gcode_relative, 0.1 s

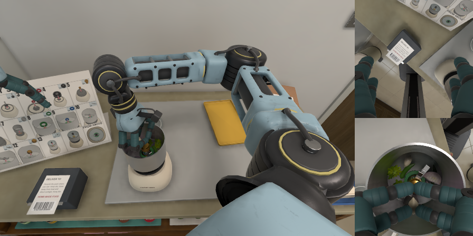R 388 -208 196, -18 -8 -98, -40 92 0, 0, tips 19 -7 108, 19 7 108, -19 9 109, -19 -10 108. L 577 -1 332, 0 0 -100, 0 -100 0, 112, tips 19 66 131, 19 -66 131, -19 -66 131, -19 66 131. Base. Head -46 46. Camera 110 -61 610, 47 -50 -72, -72 -69 0

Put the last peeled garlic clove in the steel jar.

T2 G91 G1 X0.1 Y0.4 Z0.0
